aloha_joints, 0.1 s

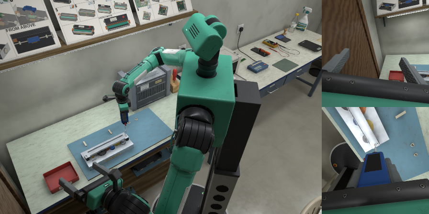R joints 58 45 -79 116 64 -89 -137, 474 -179 251, 0 0 -100, 45 -89 0, 42. L joints 11 27 63 135 92 -93 141, 396 461 625, 89 -45 -7, -44 -81 -38, 110. Torso joints 831. Base. Camera 101 849 1278, 11 -74 -66, -99 -17 2
[0.195, 0.470, 1.092, 2.356, 1.603, -1.616, 2.467, 1.00, 1.006, 0.785, -1.375, 2.029, 1.120, -1.553, -2.398, 0.38, 0.831, 0.000, 0.000, 0.000]

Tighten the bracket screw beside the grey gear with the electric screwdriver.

[0.195, 0.469, 1.093, 2.356, 1.603, -1.616, 2.466, 1.00, 1.004, 0.785, -1.376, 2.029, 1.118, -1.551, -2.397, 0.29, 0.831, 0.000, 0.000, 0.000]
